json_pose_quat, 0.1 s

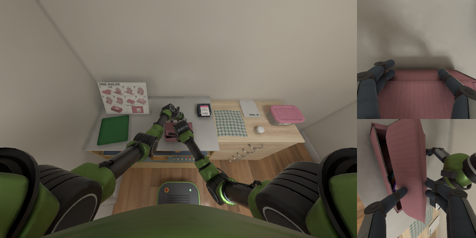R 516 -16 1010, 65 -1 -76, 76 0 65, 35, tips 0 -27 145, 12 25 147, -12 25 147. L 654 0 927, 21 0 -98, -9 -100 -2, 89, tips 0 54 146, 12 -52 147, -12 -52 147. Base. Head 0 57. Camera 104 0 1824, 54 0 -84, 0 -100 0
{"right": {"position": [0.516, -0.016, 1.010], "rotation": [0.248, 0.664, 0.662, 0.243], "gripper": 0.035, "thumb": [0.000, -0.027, 0.145], "index": [0.012, 0.025, 0.147], "middle": [-0.012, 0.025, 0.147]}, "left": {"position": [0.654, 0.000, 0.927], "rotation": [0.004, -0.993, 0.044, -0.106], "gripper": 0.089, "thumb": [0.000, 0.054, 0.146], "index": [0.012, -0.052, 0.147], "middle": [-0.012, -0.052, 0.147]}, "base": [0.000, 0.000, 0.000], "head": [0.001, 1.000]}

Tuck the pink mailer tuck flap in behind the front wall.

{"right": {"position": [0.519, -0.016, 0.995], "rotation": [0.249, 0.663, 0.662, 0.244], "thumb": [0.000, -0.027, 0.146]}, "left": {"gripper": 0.091, "thumb": [0.000, 0.055, 0.145], "middle": [-0.012, -0.053, 0.147]}, "head": [0.003, 1.000]}
